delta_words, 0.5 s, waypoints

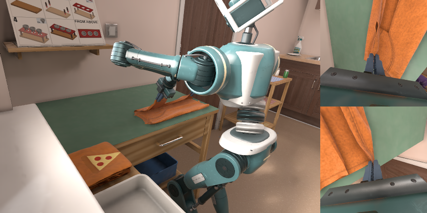R 252 469 1353, -32 85 42, -52 -53 67, 3. L 20 418 1082, -34 84 41, 51 54 -67, 4. Base. Camera 516, 3 39 92, 100 -7 0

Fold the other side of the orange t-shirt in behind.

R right 2 near 1 tipaway 1 tipleft 1 open 2 L right 4 down 4 near 4 tipaway 1 tipleft 1 open 2
